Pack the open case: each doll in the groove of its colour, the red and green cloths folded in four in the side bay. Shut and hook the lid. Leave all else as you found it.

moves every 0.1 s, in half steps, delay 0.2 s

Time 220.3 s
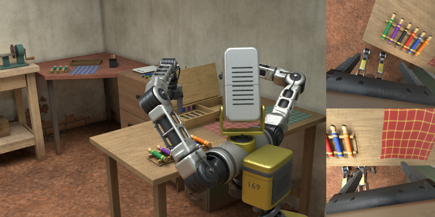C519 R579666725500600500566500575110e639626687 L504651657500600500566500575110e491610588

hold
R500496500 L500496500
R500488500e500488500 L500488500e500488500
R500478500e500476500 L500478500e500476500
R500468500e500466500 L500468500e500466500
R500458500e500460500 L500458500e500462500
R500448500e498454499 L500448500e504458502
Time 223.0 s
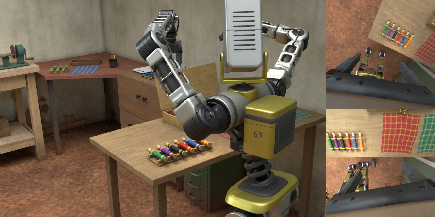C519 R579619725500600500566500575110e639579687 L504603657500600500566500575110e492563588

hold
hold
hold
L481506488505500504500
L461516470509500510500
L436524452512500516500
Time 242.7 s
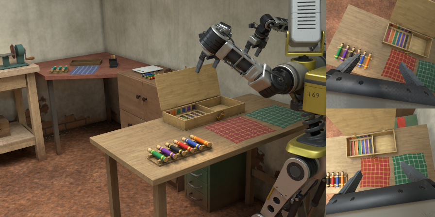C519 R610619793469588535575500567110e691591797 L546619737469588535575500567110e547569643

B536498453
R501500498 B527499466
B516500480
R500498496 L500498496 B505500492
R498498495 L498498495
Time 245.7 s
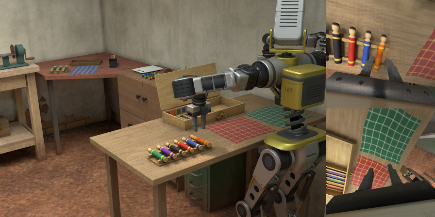C519 R637653801500600500594500467040e708604806 L538690716500600500581500558038e518617649

L500500500
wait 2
L500514500
L501532498
L499542497
L499544497
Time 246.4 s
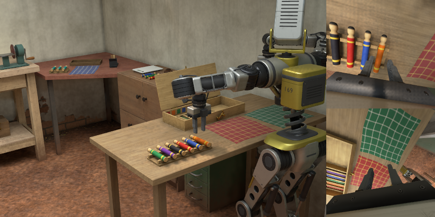C519 R637653801500600500594500467040e708604806 L538693716500600500581500558038e518617650

Re499500502 L499542497e494508513
L499534497e496510509
L501520498
R500500500
hold
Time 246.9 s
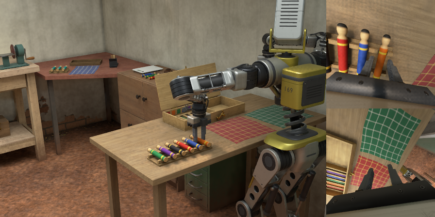C519 R637653801500600500594500467040e708604806 L538703715500600500581500558038e516619653

L500498500500500500481
hold
L500500500
hold
L500502500500500500490
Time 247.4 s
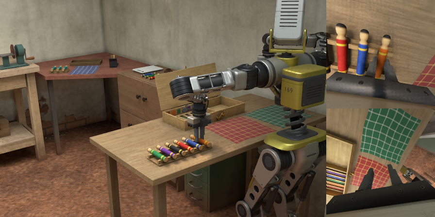C519 R637653801500600500594500467040e708604806 L538704716500600500581500558021e516619654

L500502500500500500490
L500502500500500500490
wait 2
L500478500
L499450502
L497428516
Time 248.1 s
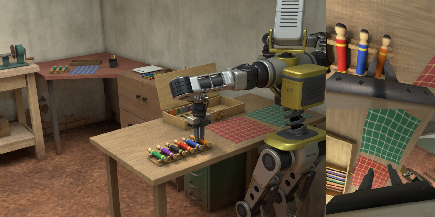C519 R637653801500600500594500467040e708604806 L538703716500600500581500558020e516619654

L492422538
L485448570
L480482596
L478498610
L480500611
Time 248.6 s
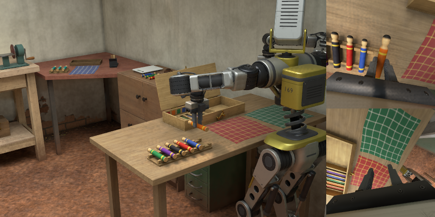C519 R637653801500600500594500467040e708604806 L535687727500600500581500558020e515616657

L479500609
L478500610502498501500e502490601
Re501494498 L478500610e508490602
L478500610
L477502608
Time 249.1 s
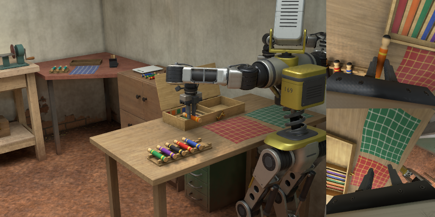C519 R637653801500600500594500467040e708604806 L529688757500600500581500559020e511613687

L477500608
L478500606500498500500
L478502600
L483512573
L489520545
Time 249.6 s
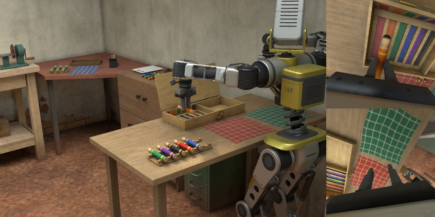C519 R637653801500600500594500467040e708603806 L524687784501600499580500560020e519615715

L491516520
hold
hold
hold
hold
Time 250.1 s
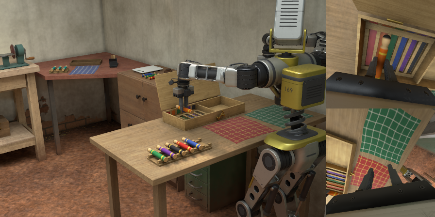C519 R637653801500600500594500467040e708603806 L522691795500600500580500560020e526619726

hold
L500500500
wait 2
L500524500
L499546497
L499560497
L498558499
L500546500
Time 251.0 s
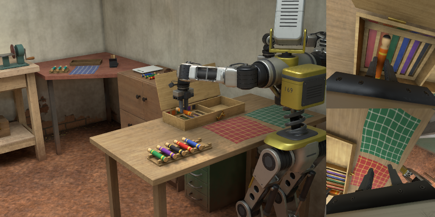C519 R637653801500600500594500467040e708603806 L522694795500600500580500560020e526621726

L500528500502498501510
L500514500502498501506
L498504499500500500500
hold
L500500500
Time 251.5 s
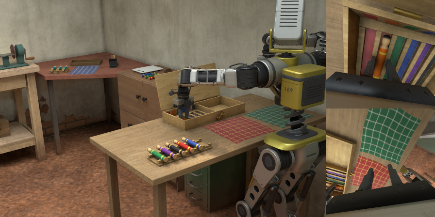C519 R637653801500600500594500467040e708603806 L522706795500600500580500560026e528627727

hold
hold
L500476500
L501450498
L501426483e475450476
L503422464500500500505
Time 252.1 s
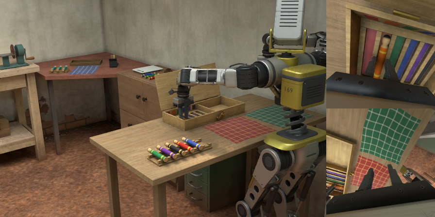C519 R637653801500600500594500467040e708603806 L521702795500600500580500560026e527626727

L504446432
L508480401
L508496388498502499503
L508498388498502499505
L508498388
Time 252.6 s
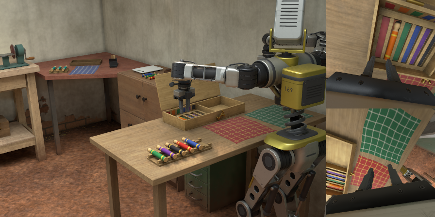C519 R637653801500600500594500467040e708603806 L523689778500600501580500560034e517615711

L508500386
L508498388
L508498388498502499500
L508498388
L508498388
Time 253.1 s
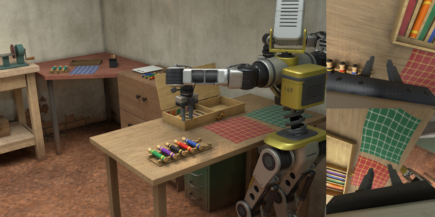C519 R637653801500600500594500467040e708603806 L525688747500600501581500559036e511614682

L508498388
L509500390
L508504403498502499500
L505508419
L503512453e532512451
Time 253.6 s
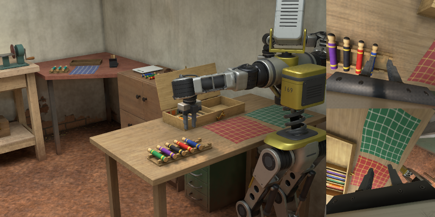C519 R637653801500600500594500467040e708603806 L527688717500600500581500559036e518617650

L501514483
L499510497
L500504500500500500500
hold
hold
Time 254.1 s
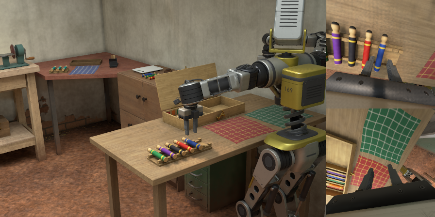C519 R637653801500600500594500467040e708603806 L527691708500600500581500558036e524620638

hold
L500516500
L500532500
L500542500
L498544499
L501540498
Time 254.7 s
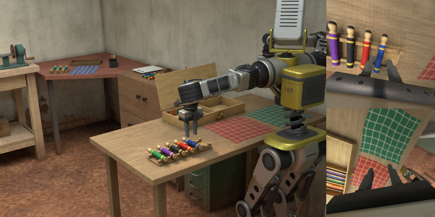C519 R637653801500600500594500467040e708603806 L528693708500600500581500558036e524619639

L500532500
L500518500
L500506500
hold
L500500500500500500483
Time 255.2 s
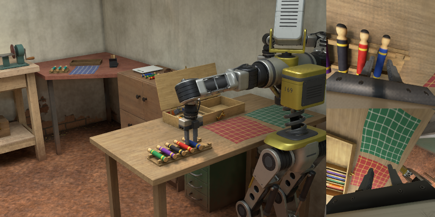C519 R637653801500600500594500467040e708603806 L527703708500600500581500558036e521619643

hold
hold
hold
L500500500500500500490
L500502500500500500490
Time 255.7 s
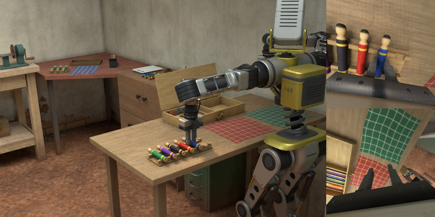C519 R637653801500600500594500467040e708603806 L527704708500600500581500558021e521619643

L500502500500500500490
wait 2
L500478500
L501450503
L503428519
L503424538
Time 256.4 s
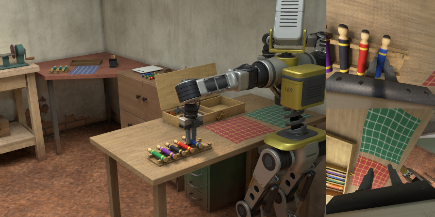C519 R636653801500600500594500467040e708603806 L527700708500600500581500558020e522619642

L506448570
L510480598
Re500500500 L510498611e451474627
L510500611500498500500
L510498611
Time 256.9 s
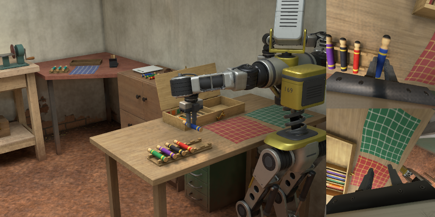C519 R637653801500600500594500467040e708603806 L529687726500600499582500558020e516617654

L512502612
L510502611
L510500611
L511500610e519494602
L508500611502498501500
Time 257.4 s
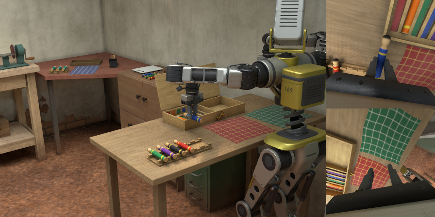C519 R637653801500600500594500467040e708603806 L532688757500600499581500559020e511613688

L508498611
L510498611
L508500611
L507502608
L507506595502500501500
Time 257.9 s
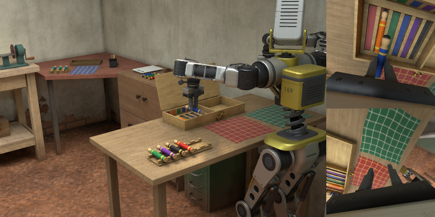C519 R637653801500600500594500467040e708604806 L535687787500600499580500560020e520614717

L506510577
L500514544
L498514514
L496508500
hold
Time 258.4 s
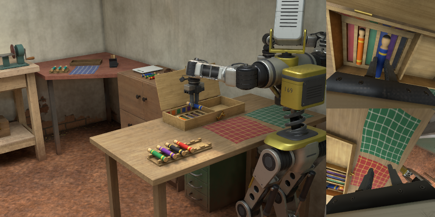C519 R637653801500600500594500467040e708604806 L537690807500600500580500560020e535619736

hold
hold
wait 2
L499524497
L497546497
L496558498
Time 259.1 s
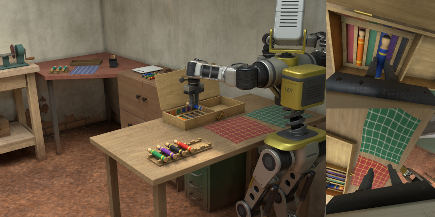C519 R637653801500600500594500467040e708604806 L537691807500600500580500560020e535620736

L498558499
L500546500
L500528500500500500510
L500514500500500500506
hold
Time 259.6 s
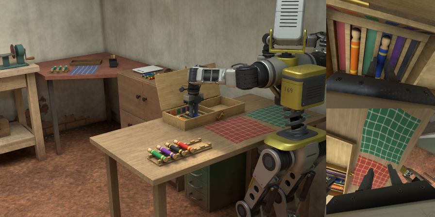C519 R637653801500600500594500467040e708604806 L536704806500600500580500560020e538628738

hold
hold
L500500500
hold
hold
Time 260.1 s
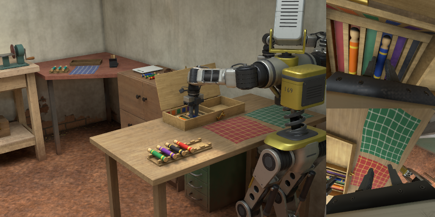C519 R637653801500600500594500467040e708604806 L536706806500600500580500560026e539629738

hold
L500496500
L500476500
L499452497
L498428484
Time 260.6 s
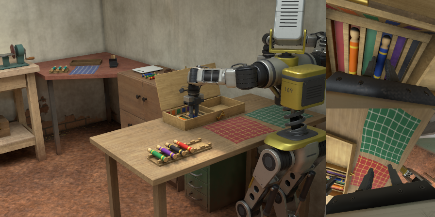C519 R637653801500600500594500467040e708604806 L536705806500600500580500560026e538629738

L494422465499500502504
L488446432498500504500e441448441
L484480401496500505503e437458420
L482496387494500504500
L482500387494500504500
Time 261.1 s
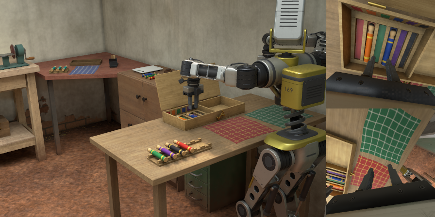C519 R637653801500600500594500467040e708603806 L535690798498600500580502559030e528617729

L482500387496500505500
L482500387496500505504
L482500387494500504500
L482498387494502504500
L482498385493502506500
